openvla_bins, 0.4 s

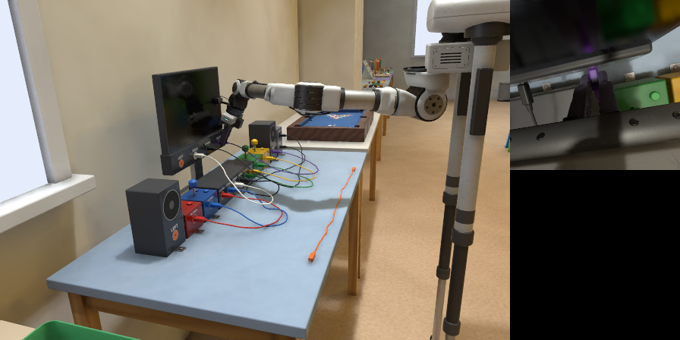R -126 -117 1578, -36 84 42, 35 -29 89, 11. Base. Camera 500, -6 -96 -29

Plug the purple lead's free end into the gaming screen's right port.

128 128 128 128 128 128 53 128 128 128
